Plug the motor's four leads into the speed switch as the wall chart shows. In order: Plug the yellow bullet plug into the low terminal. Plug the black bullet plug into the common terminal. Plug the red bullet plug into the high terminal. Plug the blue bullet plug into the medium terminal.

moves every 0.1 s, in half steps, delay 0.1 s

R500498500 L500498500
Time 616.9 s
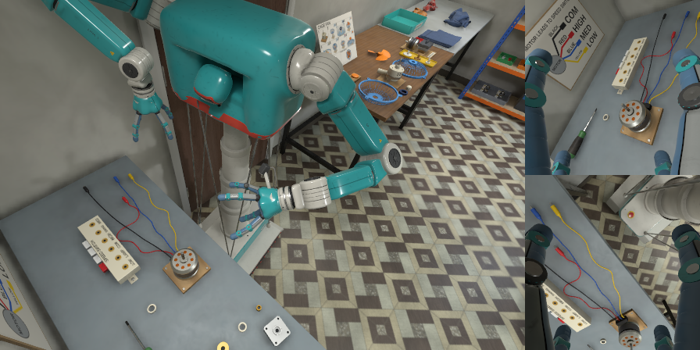C549 R427648423500600500584500445126t500427623i572500623m500572623r428500623e376545440 L498649347407537495489486598126t500573623i573500623m500427623r427500623e604638392

B500500502
B501500506
B501500514
L502498502 B502500523
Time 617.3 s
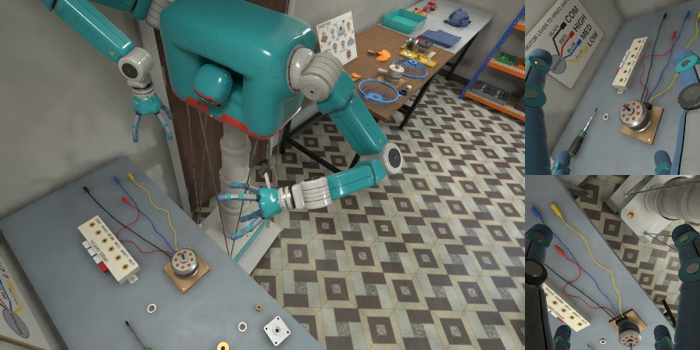C549 R426648423500600500584500446126t500427623i572500623m500572623r428500623e376545439 L498649347407537495489485598126t500573623i573500623m500427623r427500623e604638393

B503501529
B503502534
R500498498 L500498498 B504502540
B505503546
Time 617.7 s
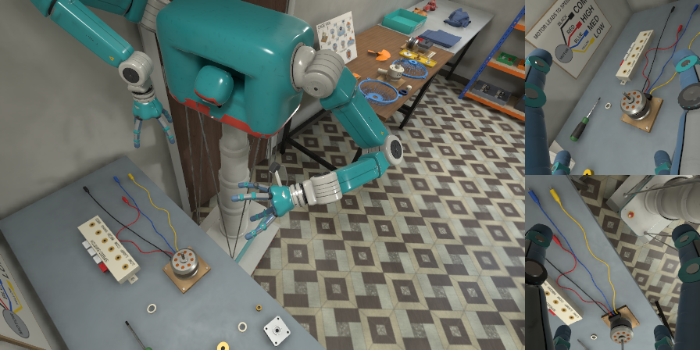C549 R429648416500600500589500454126t500427623i572500623m500572623r428500623e376545430 L507649347408537487480486597126t500573623i573500623m500427623r427500623e608638401

B505504550
B505505555
B506507559
L502498500 B507508562
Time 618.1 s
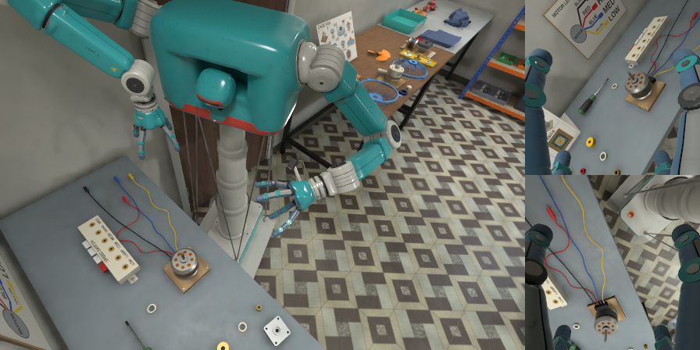C549 R433648405500600500595500469126t500427623i572500623m500572623r428500623e380545411 L522649350412537472464486592126t500573623i573500623m500427623r427500623e613638419

B508510564
B508511568
L500498502 B509513569
R502498500 B510515571
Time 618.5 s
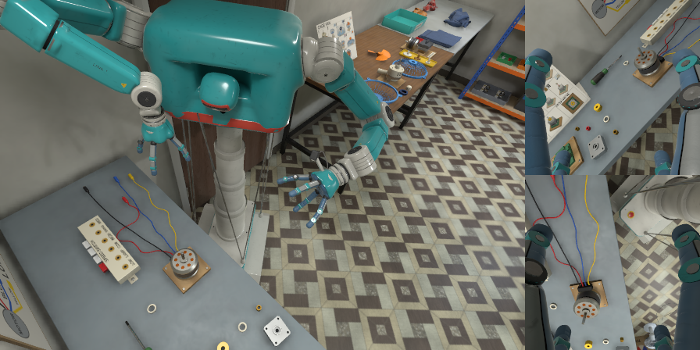C549 R444648390500600500600500493126t500427623i572500623m500572623r428500623e392545380 L543649358421537451443486581126t500573623i573500623m500427623r427500623e614638450

B511517573
B512518571
B512520567
B511522567
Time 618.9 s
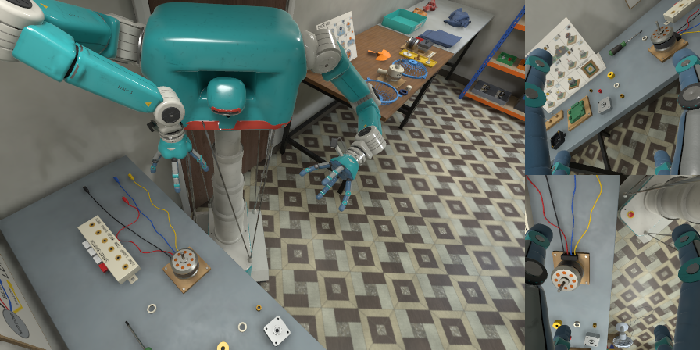C549 R458648378500600500599500516126t500427623i572500623m500572623r428500623e406545359 L561649369434537434426486566126t500573623i573500623m500427623r427500623e611638472

B510524566
B510526565
B509528564
B509529562
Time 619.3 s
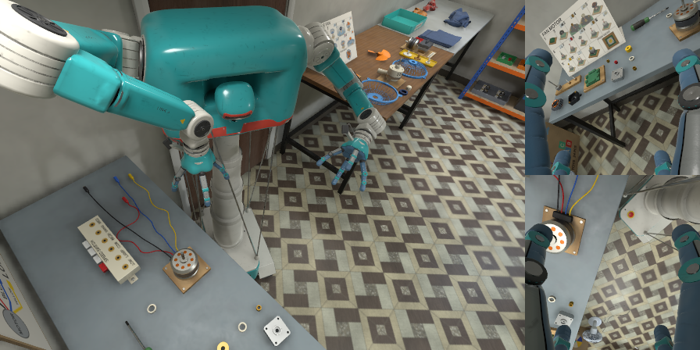C549 R477648367500600500590500543126t500427623i572500623m500572623r428500623e436545332 L579649387455537419411486542126t500573623i573500623m500427623r427500623e596638502

B508532559
L502498500 B507533557
B507536554
B506537549
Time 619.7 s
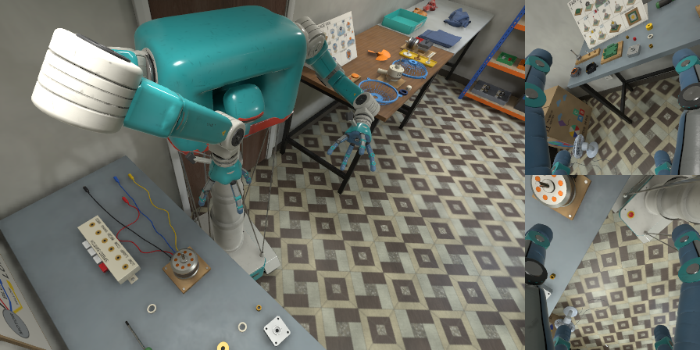C549 R492648362500600500580500560126t500427623i572500623m500572623r428500623e456545321 L588649402472537411404485524126t500573623i573500623m500427623r427500623e584638516

B505539545
B504541541
B503543535
B502544529
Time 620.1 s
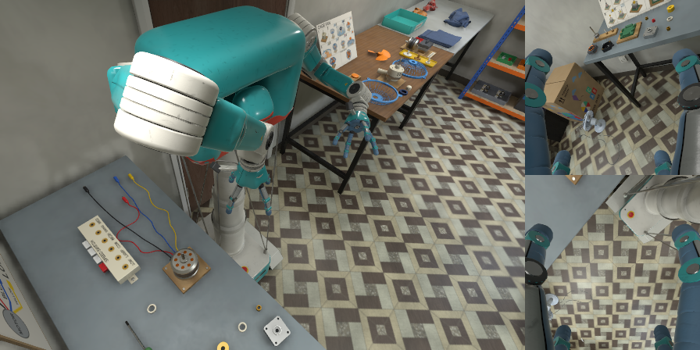C549 R509648359500600500566500575126t500427623i572500623m500572623r428500623e486545312 L595649419491537408401485504126t500573623i573500623m500427623r427500623e565638531

L498498500 B502546524
B501547518
R500498502 B501548511
B501549513
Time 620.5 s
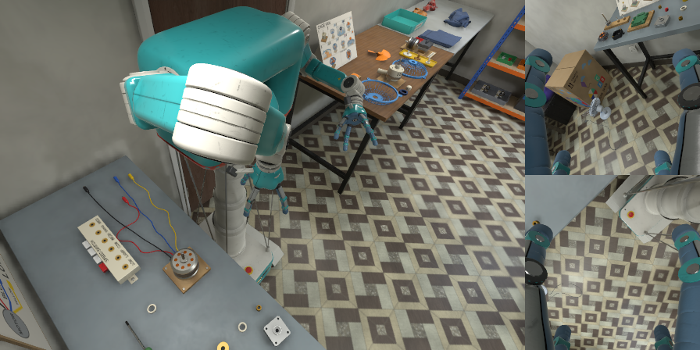C549 R516648360500600500560500580126t500427623i572500623m500572623r428500623e497545310 L597649426499537407401485495126t500573623i573500623m500427623r427500623e557638535

B501549515
B501549515
B503549515
B511550512
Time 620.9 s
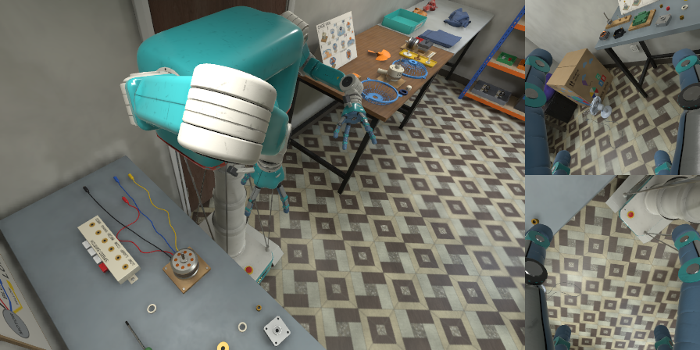C549 R517648360500600500558500581126t500427623i572500623m500572623r428500623e498545310 L596649428501537407401486494126t500573623i573500623m500427623r427500623e556638536

B526550494
L509500495 B540548473
R506500491 B551546466
B558545461
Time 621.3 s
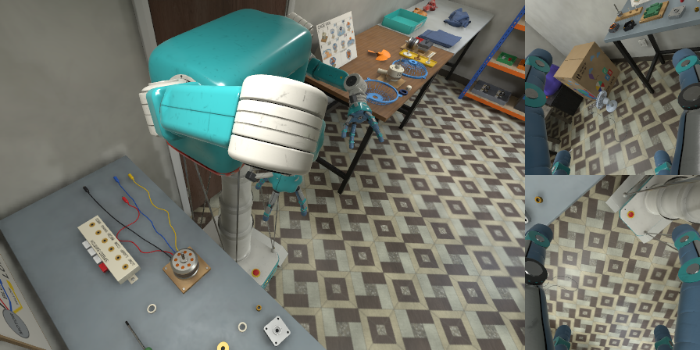C549 R532648354500600500554500584126t500427623i572500623m500572623r428500623e516545303 L608649425505537407402486489126t500573623i573500623m500427623r427500623e562638532

R498498502 L498498502 B562543458
B561541458
B555540459
B547539462
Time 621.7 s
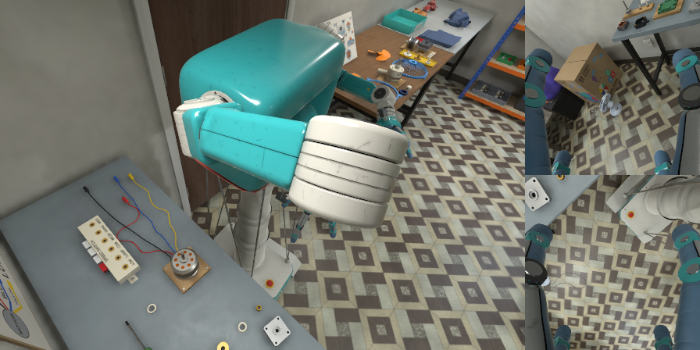C549 R547648342500600500557500582126t500427623i572500623m500572623r428500623e527545293 L626649410502537407401485492126t500573623i573500623m500427623r427500623e580638520

B534538465
B520538468
B509538467
L494494501 B505537467
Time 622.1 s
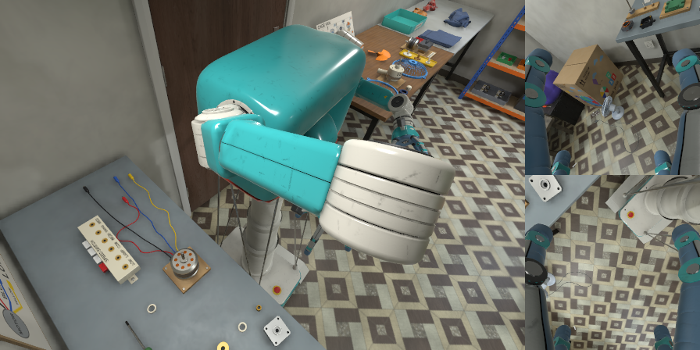C549 R551648335500600500562500578126t500427623i572500623m500572623r428500623e530545286 L634649398495537407401486499126t500573623i573500623m500427623r427500623e599638509

B503535476
B503535467
B502534461
B501534452
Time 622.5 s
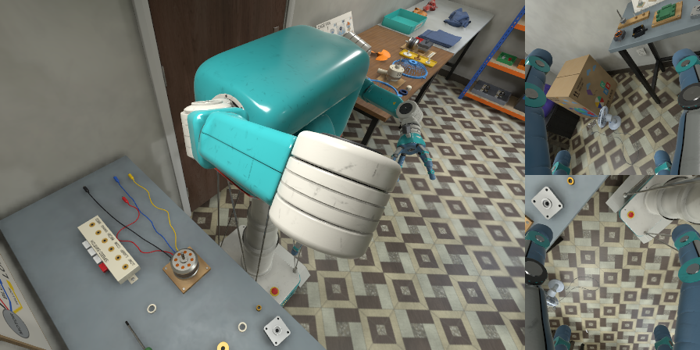C549 R546648333500600500568500573126t500427623i572500623m500572623r428500623e523545286 L633649390488537408401485507126t500573623i573500623m500427623r427500623e605638504

B501532448
R498498500 B500530444
R500498498 B500530431
B499528426
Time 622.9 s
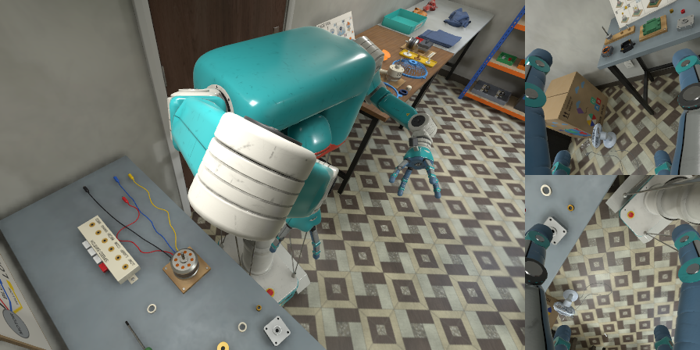C549 R532648333500600500581500558126t500427623i572500623m500572623r428500623e499545291 L629649371471537412404486526126t500573623i573500623m500427623r427500623e626638487

L498498500 B498526424
B497524422
R498498500 B497522422
B497520421
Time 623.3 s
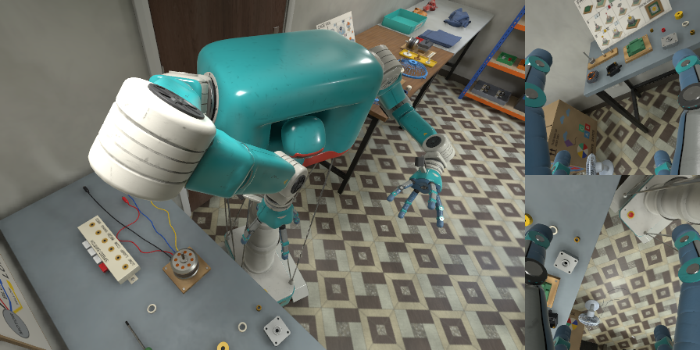C549 R517648335500600500592500538126t500427623i572500623m500572623r428500623e475545302 L620649349451537421413485547126t500573623i573500623m500427623r427500623e643639463

B496518420
B495516423
B496513431
L500498502 B497510439
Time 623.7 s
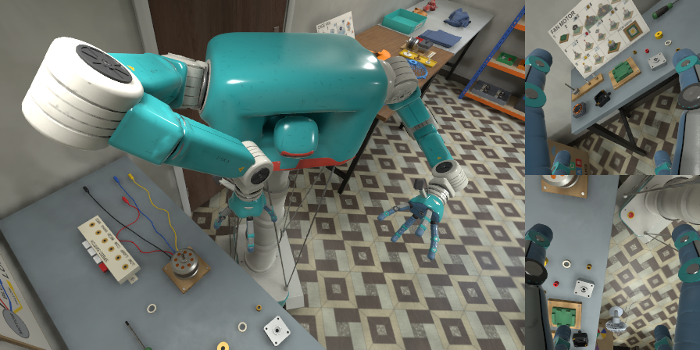C549 R503648340500600500598500518126t500427623i572500623m500572623r428500623e458545315 L608649333436537433425486564126t500573623i573500623m500427623r427500623e653639442

B498509439
B498508441
B499506449
B500504461
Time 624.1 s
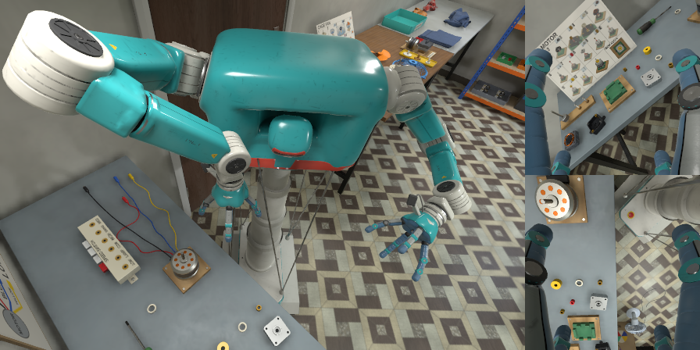C549 R493648347500600500600500499126t500427623i572500623m500572623r428500623e442545333 L594649321424537446438486577126t500573623i573500623m500427623r427500623e659639416

B500503469
R500498498 B500503476
L502498502 B500502488
hold
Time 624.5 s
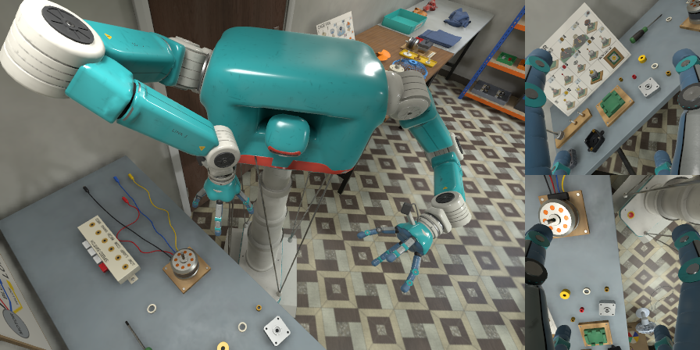C549 R489648349500600501600500493126t500427623i572500623m500572623r428500623e437545339 L589649316421537451443485581126t500573623i573500623m500427623r427500623e660639408

hold
hold
hold
B500500500
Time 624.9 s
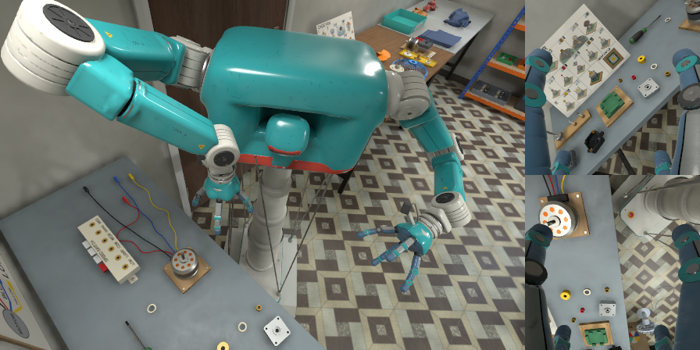C549 R489648350500600500600500492126t500427623i572500623m500572623r428500623e437545340 L589649317421537451443486581126t500573623i573500623m500427623r427500623e660638408

R500488502e485510495 L500488502e502488498
R499472504e471512493 L499472504e506468499
R500458502e467504494 L500458502e509452497
R500448500e468496496 L500448500e511446496
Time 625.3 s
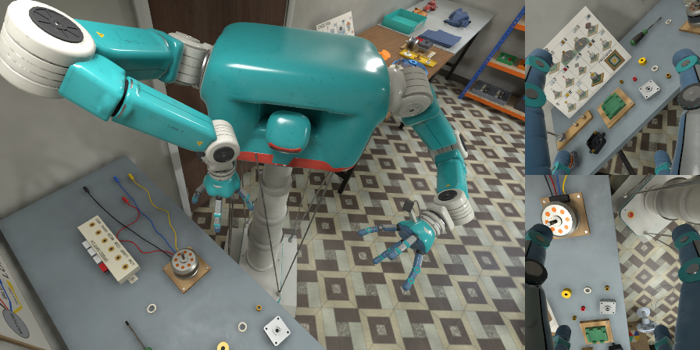C549 R489643350500600500600500492126t500427623i572500623m500572623r428500623e432546339 L589644317421537451443486581126t500573623i573500623m500427623r427500623e662632408

R500448500e472492499 L500446500e509450495
R500454502e480490499 L500452502e505454497
R500460502e484490497 L500458502e502458500
R500460500e485492495 L500460500e502458500
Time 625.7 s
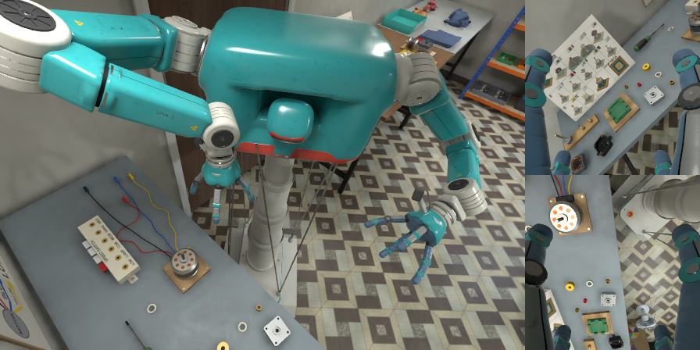C549 R489634350500600500600500493126t500427623i572500623m500572623r428500623e428545339 L589635317421537452443486581126t500573623i573500623m500427623r427500623e663624407

R500460500e485496495 L500462500e502456500
R500468502e485504493 L500468502e500458502
R500484502e487518496 L500484502e500474502
Re488520498
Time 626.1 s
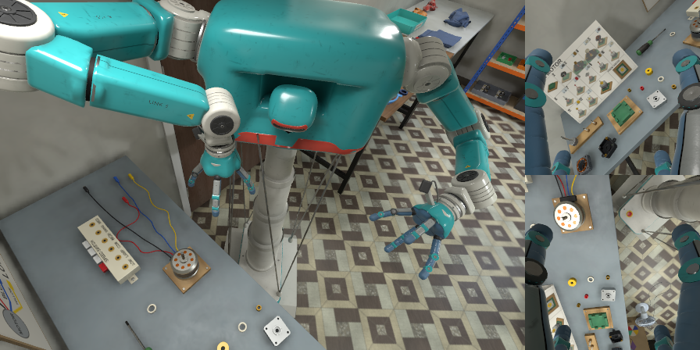C549 R489627350500600500600500493126t500427623i572500623m500572623r428500623e425544338 L589628317421537452443486581126t500573623i573500623m500427623r427500623e663615407

hold
hold
hold
hold
hold
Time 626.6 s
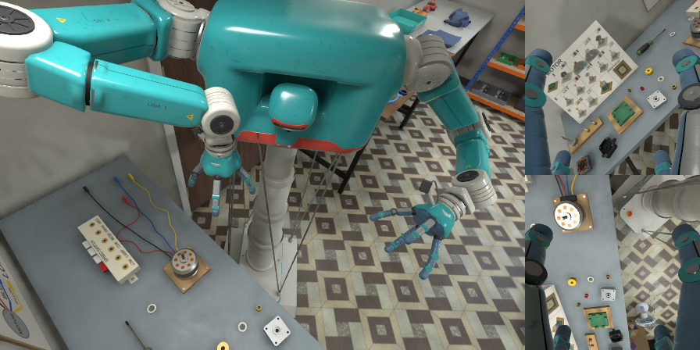C549 R489627350500600500600500493126t500427623i572500623m500572623r428500623e424546338 L589628317421537452443486581126t500573623i573500623m500427623r427500623e663614407

R504498501500500498500
R508500501501498496500
R514504502499496496500e501520494
R518504501499494494500e499532494
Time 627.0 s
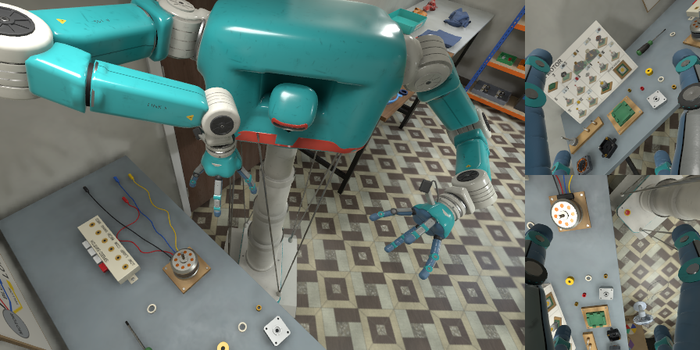C549 R491627350502600500600498494126t500427623i572500623m500572623r428500623e423547338 L589628317421537452443486581126t500573623i573500623m500427623r427500623e663614407

R522504500500494490500e494536497
R526506501498492487500e494540497
R533506500498492487500e501548494
R535504500498492486500e499552496
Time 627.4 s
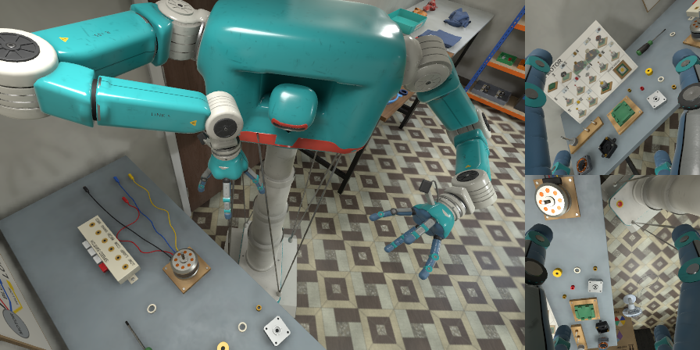C549 R497629349511599500599489500126t500427623i572500623m500572623r428500623e423557336 L589628317421537451443486581126t500573623i573500623m500427623r427500623e663614407

R539506499497492483500e494560499
R541506497496494479500e497566504
R541502495496496479500e495572507
R544498491494498477500e498576512
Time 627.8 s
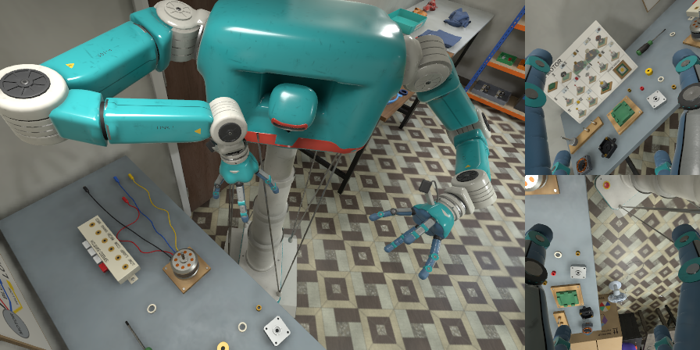C549 R505630349523597498597477504126t500427623i572500623m500572623r428500623e423567336 L589628317421537451443485581126t500573623i573500623m500427623r427500623e663614407

R545498487494500477500e497582516
R541498485492502474500e496590526
R536496480492506474500e496594534
R531494475492510474500e497592540
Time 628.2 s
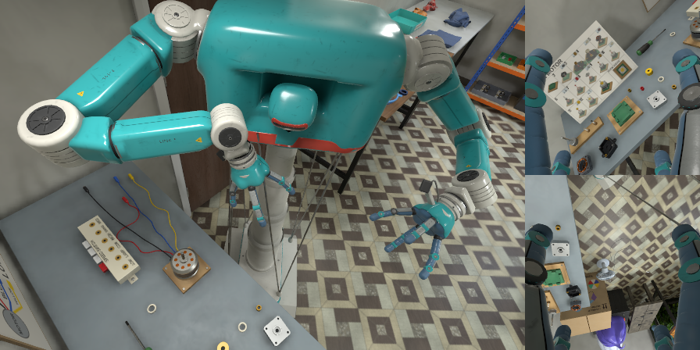C549 R515630345540591494592460506126t500427623i572500623m500572623r428500623e422584340 L589628317421537452443486581126t500573623i573500623m500427623r427500623e663614407

R524494468492514476500e498590546
R515496462492518478500e501592555
R503500458492522478500e501592563
R488506453493528481500e501590573
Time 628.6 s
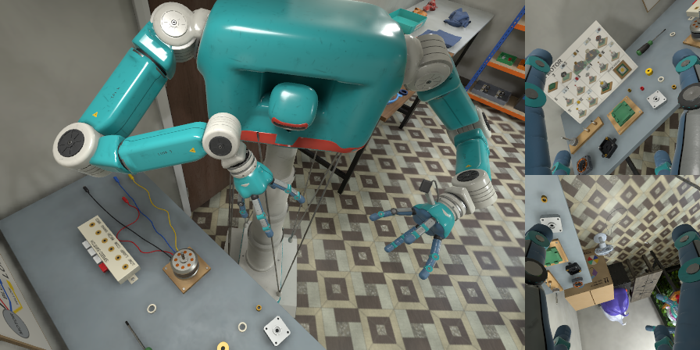C549 R520629337554583483584445499126t500427623i572500623m500572623r428500623e422604350 L589628317421537452443485581126t500573623i573500623m500427623r427500623e663614407

R474512451495532485500e506584580
R458520450496536489500e509580589
R441530453499540494500e512574597
R424542458501544496500e512566604
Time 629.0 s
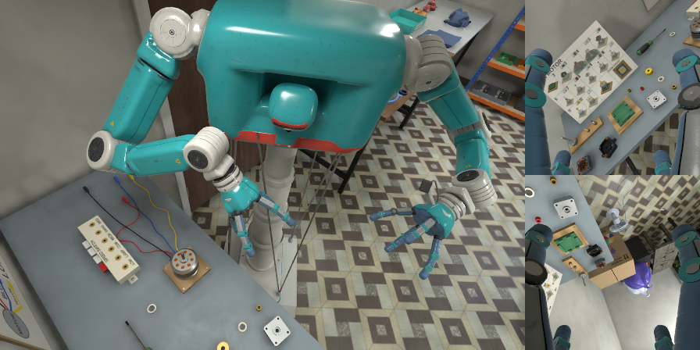C549 R511633325555576465574436478126t500427623i572500623m500572623r428500623e424626372 L589628317421537452443486581126t500573623i573500623m500427623r427500623e663614407

R410554468504544501500e516560608
R398564482507544505500e520550609
R385572498510546512500e521540613
R375578517514546515500e523530614
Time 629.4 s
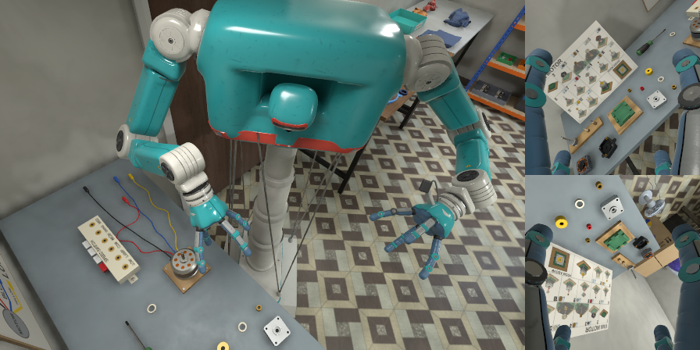C549 R489647319539579453564440452126t500427623i572500623m500572623r428500623e428637395 L589628317421537452443486581126t500573623i573500623m500427623r427500623e663614407

R370584536517546517500e527522614
R366586556521544520500e530514611
R365584576525542523500e530504609
R368578595526540523500e531496605
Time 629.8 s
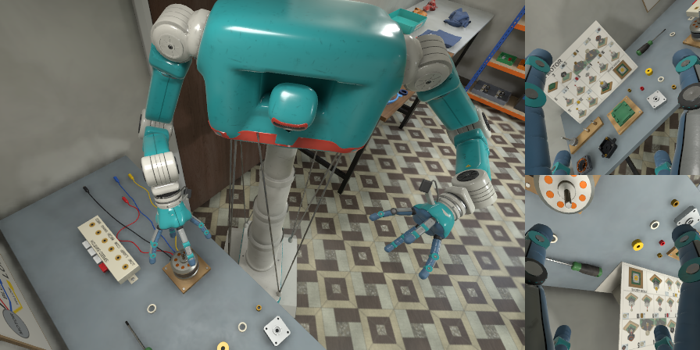C549 R463664328515588456552455428126t500427623i572500623m500572623r428500623e432640414 L589628317421537452443486581126t500573623i573500623m500427623r427500623e663614407

R371572614530538524500e533490601
R380564627532534524500e535484593
R389552635532532524500e533480589
R398540643532530524500e532476583
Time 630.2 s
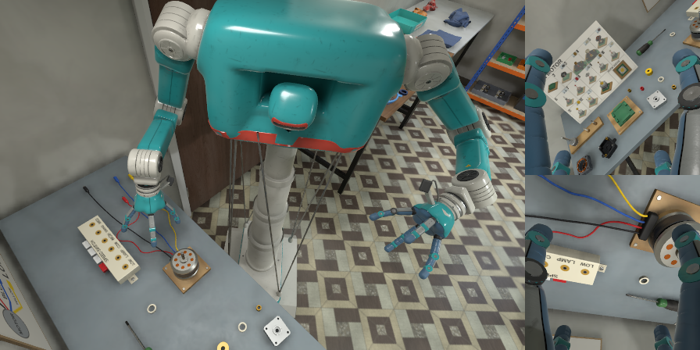C549 R435680354490597476535481408126t500427623i572500623m500572623r428500623e439638436 L589628317421537452443486581126t500573623i573500623m500427623r427500623e663614407

R410528645533526522500e532472575
R420518644533524522500e531470568
R431510640531522520500e528470560
R443500632529520517500e526470551
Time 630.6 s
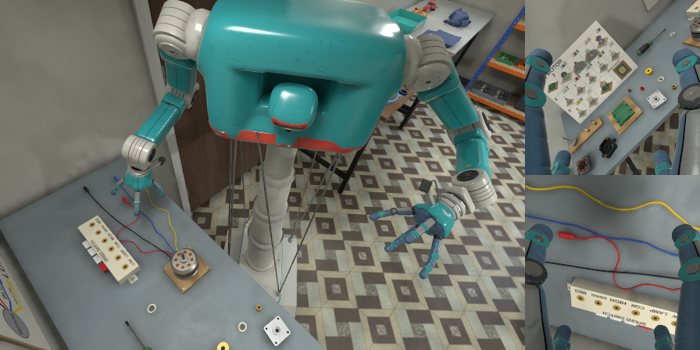C549 R413686389470595506515511402126t500427623i572500623m500572623r428500623e447630456 L589628317421537451443486581126t500573623i573500623m500427623r427500623e663614407

R453492618528518515500e523472543
R461488607524514512500e522474536
R468486592520512512500e519476532
R474486577519510509500e516480525
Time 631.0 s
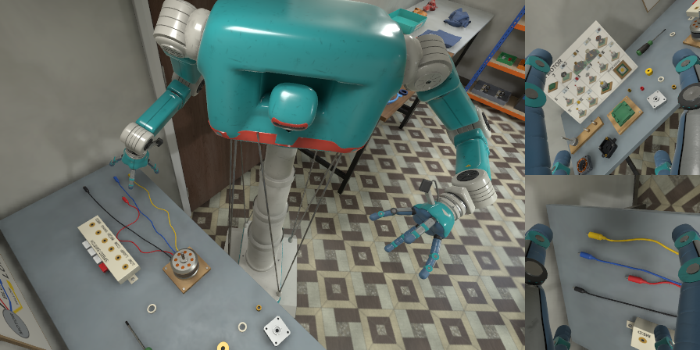C549 R404684413463589527502529404126t500427623i572500623m500572623r428500623e452624465 L589628317421537451443486581126t500573623i573500623m500427623r427500623e663614407

R483488562515508507500e511484518
R489490543509506506500e508490514
R494492523506504503500e505494507
R496494510e502498502
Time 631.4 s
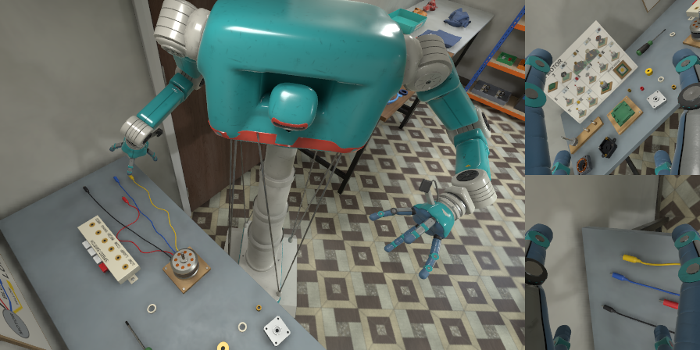C549 R401682423461585535496537407126t500427623i572500623m500572623r428500623e453622467 L589628317421537451443486581126t500573623i573500623m500427623r427500623e663614407

hold
L500498500
hold
hold
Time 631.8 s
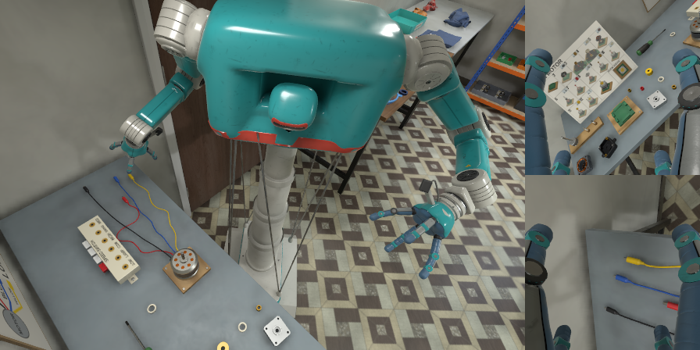C549 R401682423461585536496537407126t500427623i572500623m500572623r428500623e454621468 L589628317421537451443486581126t500573623i573500623m500427623r427500623e663614407

hold
hold
R500496500
hold
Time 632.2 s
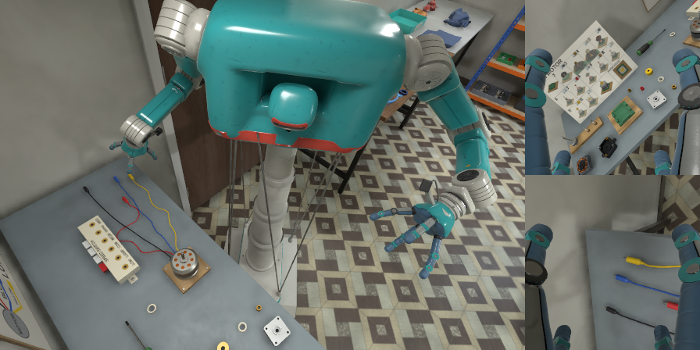C549 R401682423461585536496537407126t500427623i572500623m500572623r428500623e454621468 L589628317421537451443486581126t500573623i573500623m500427623r427500623e663614407

hold
R500498500
hold
R500500498t500507500i494500500m500494500r506500500
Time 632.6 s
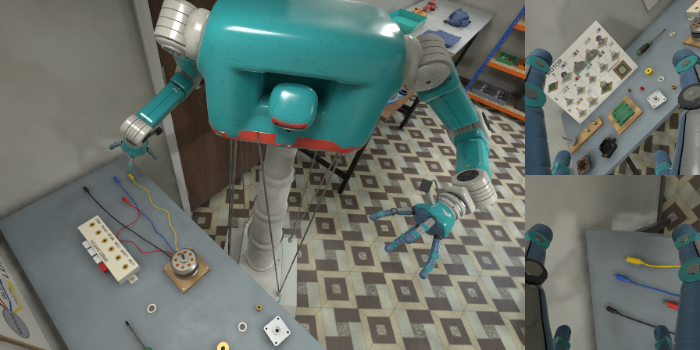C549 R401682423461585536496537407126t500427623i572500623m500572623r428500623e454621468 L589628317421537451443486581126t500573623i573500623m500427623r427500623e663614407

R496506497t500512500i488500500m500488500r512500500
R494510497t500511500i489500500m500489500r511500500
R495512495t500509499i490500499m500490499r510500499
R495512495t500506500i490500500m500490500r510500500
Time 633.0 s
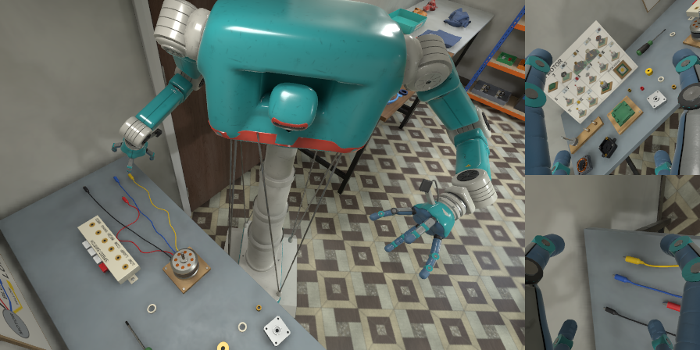C549 R400684423461585536496537407108t500439623i561500624m500561624r439500624e453622467 L589628317421537451443486581126t500573623i573500623m500427623r427500623e663614407

R495512495t500505500i489500500m500489500r511500500
R494512497t500505500i488500500m500488500r512500500
R494512497t500506500i489500500m500489500r511500500
R495512495t500508500i489500500m500489500r511500500
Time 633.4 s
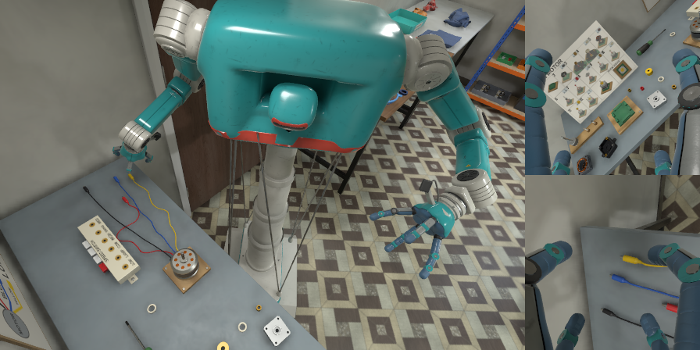C549 R399687422461585536496537407085t500448623i546500623m500546623r454500623e452624465 L589628317421537451443486581126t500573623i573500623m500427623r427500623e663614407

R495512495t500508500i488500500m500488500r512500500
R495512495t500509500i488500500m500488500r512500500
R494512497500502500500t500509500i488500500m500488500r512500500
R494512497t500512500i488500500m500488500r512500500
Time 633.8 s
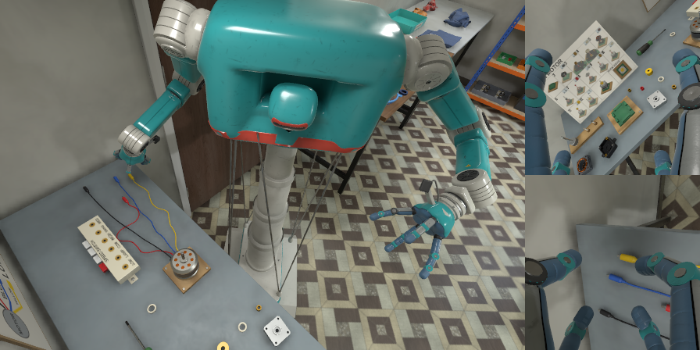C549 R398690421461585536496537407064t500457623i534500624m500534624r466500624e451625464 L589628317421537451443486581126t500573623i573500623m500427623r427500623e663614407

R495512495t500512500i494500500m500494500r506500500
R495512495t500512500i495500500m500495500r505500500
R495512495t500503499i494500498m500494498r506500498
R494512497t500511496i480500492m500480492r520500492
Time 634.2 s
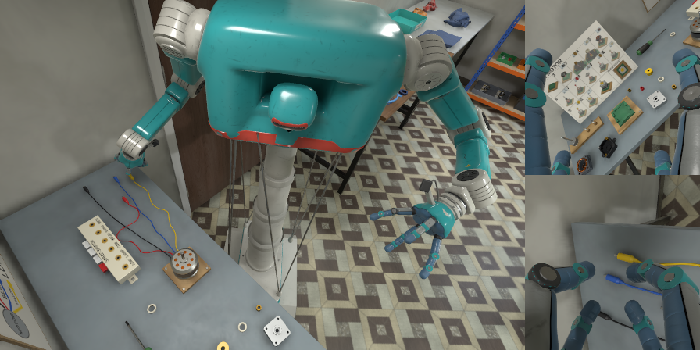C549 R396693420462585536495537407039t500472623i524500623m500524623r476500623e450626461 L589628317421537451443486581126t500573623i573500623m500427623r427500623e663614407

R494512497t500503500i498500500m500498500r502500500
R494514497t500510497i490500495m500490495r510500495
R495512495t500500502i509500503m500509503r491500503
R495512495500502500500
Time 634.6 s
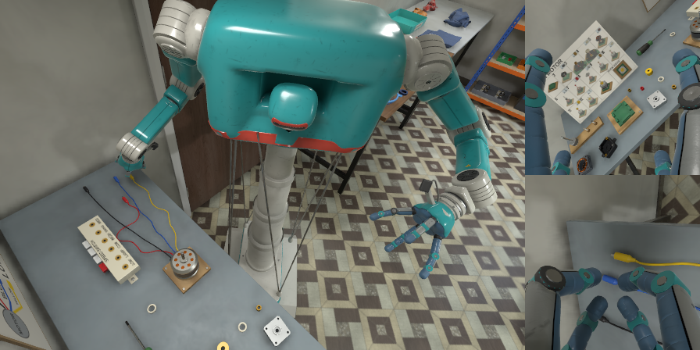C549 R395697419462585536495537407022t500480621i515500620m500515620r485500620e449628460 L589628317421537451443486581126t500573623i573500623m500427623r427500623e663614407

R495512495
R494512497
R494512497
R494512497
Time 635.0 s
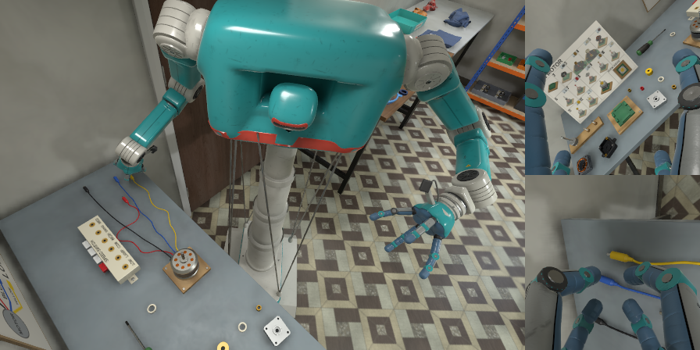C549 R394700418462585537494537407033t500477623i523500623m500523623r477500623e448629458 L589628317421537451443486581126t500573623i573500623m500427623r427500623e663614407

R495512495
R495512495
R495512495
R496508497
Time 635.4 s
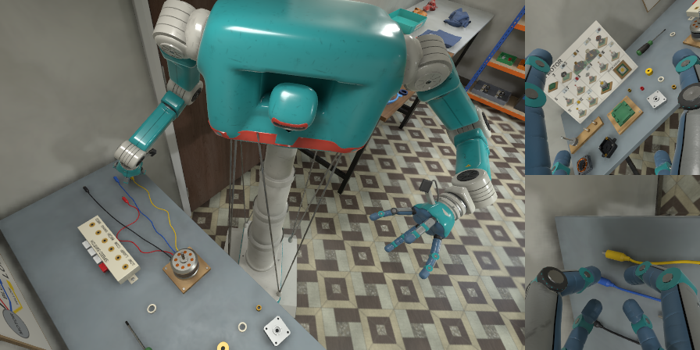C549 R393702417462585537494537407033t500477623i523500623m500523623r477500623e448630456 L589628317421537451443486581126t500573623i573500623m500427623r427500623e663614407

R498504500
hold
hold
R492502511504502503500
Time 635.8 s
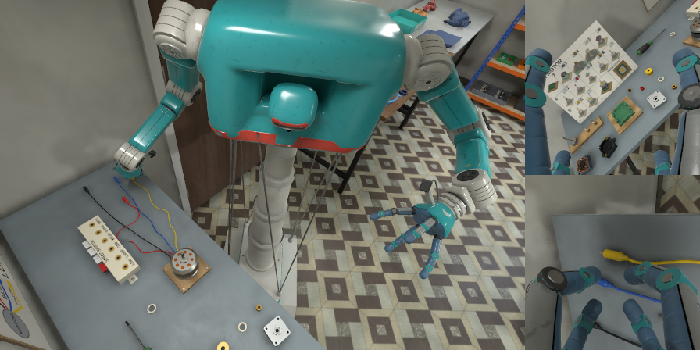C549 R392704417462585537494537407033t500477623i523500623m500523623r477500623e447630455 L589628317421537451443486581126t500573623i573500623m500427623r427500623e663614407

R484508520505502505500
R481516525507500507500
R483522526508500510500
R486528522510502510500
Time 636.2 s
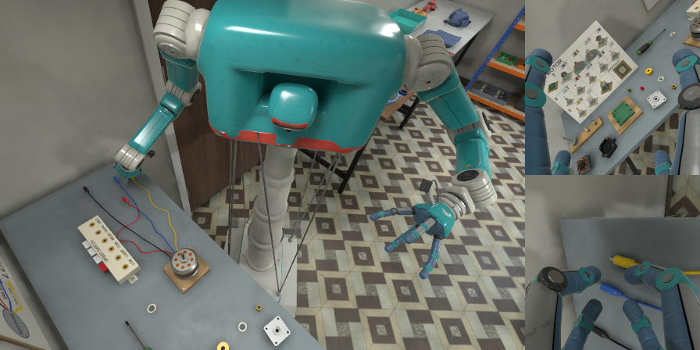C549 R389706421459581541492541409033t500477623i523500623m500523623r477500623e446630455 L589628317421537451443486581126t500573623i573500623m500427623r427500623e663614407

R489532516510502510500
R494534511508500510500
R497532506507500507500
R499524504
